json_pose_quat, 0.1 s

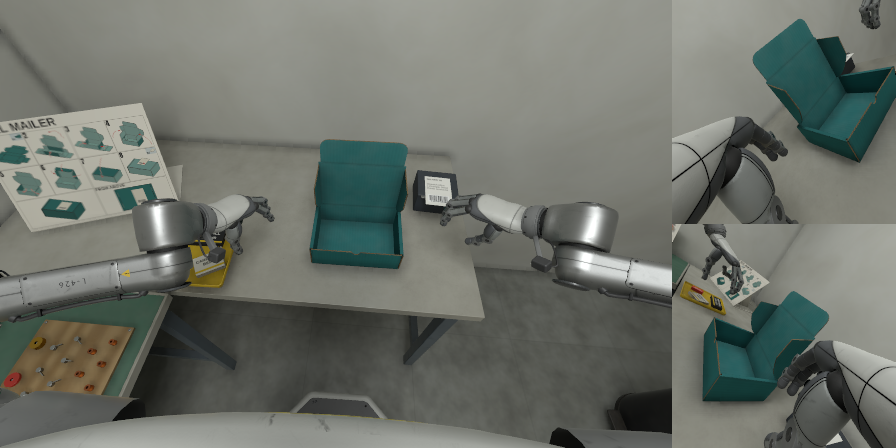R 537 -260 153, 21 26 -94, 60 73 34, 54, tips 13 16 134, 25 86 135, 7 86 135, -11 86 132. L 504 218 152, 14 -7 -99, -88 45 -16, 89, tips 10 1 134, 25 -103 137, 7 -105 135, -11 -43 72. Base. Head 3 53. Camera 129 3 709, 59 4 -80, 6 -100 0
{"right": {"position": [0.537, -0.260, 0.153], "rotation": [0.058, 0.331, 0.928, 0.161], "gripper": 0.054, "thumb": [0.013, 0.016, 0.134], "index": [0.025, 0.086, 0.135], "middle": [0.007, 0.086, 0.135], "ring": [-0.011, 0.086, 0.132]}, "left": {"position": [0.504, 0.218, 0.152], "rotation": [0.040, -0.522, 0.849, -0.067], "gripper": 0.089, "thumb": [0.010, 0.001, 0.134], "index": [0.025, -0.103, 0.137], "middle": [0.007, -0.105, 0.135], "ring": [-0.011, -0.043, 0.072]}, "base": [0.000, 0.000, 0.000], "head": [0.058, 0.931]}

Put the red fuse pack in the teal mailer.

{"right": {"position": [0.536, -0.260, 0.153]}, "left": {"position": [0.499, 0.270, 0.149], "rotation": [0.032, -0.551, 0.832, -0.055], "gripper": 0.075, "thumb": [0.012, -0.008, 0.134], "index": [0.026, -0.099, 0.135], "middle": [0.007, -0.094, 0.135]}, "head": [0.060, 0.931]}
